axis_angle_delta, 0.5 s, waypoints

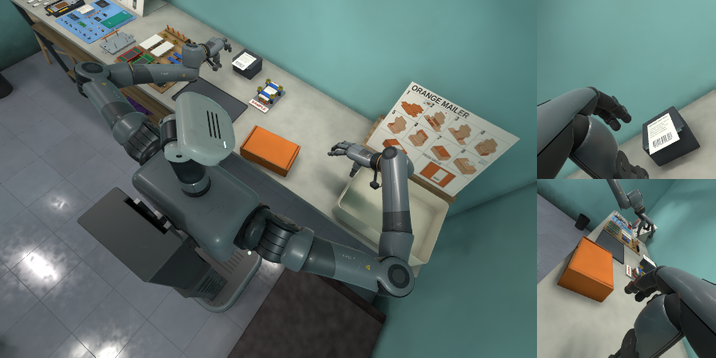R 525 -255 967, 6 25 -97, 17 95 26, 96, tips 16 -13 122, 29 106 124, 6 107 125, -18 107 121. L 653 451 985, 47 7 -88, -87 -14 -47, 64, tips 17 -9 124, 27 -90 125, 6 -90 125, -13 -40 66. Base. Camera -78 -239 1775, 41 19 -89, 58 -81 10

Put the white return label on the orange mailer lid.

right position: 0.0 0.0 0.0; thumb: 0.0 0.0 0.0; index: 0.0 0.0 0.0; middle: 0.0 0.0 0.0; ring: 0.0 0.0 0.0
left position: 2.3 0.1 -1.9; rotation: -0.40 -0.33 0.86 0.1; gripper: 5.5; thumb: 0.0 -0.2 -0.1; index: 0.0 0.8 -0.1; middle: 0.0 0.8 0.0; ring: 0.0 0.0 0.1
base: 0.0 0.0 0.0
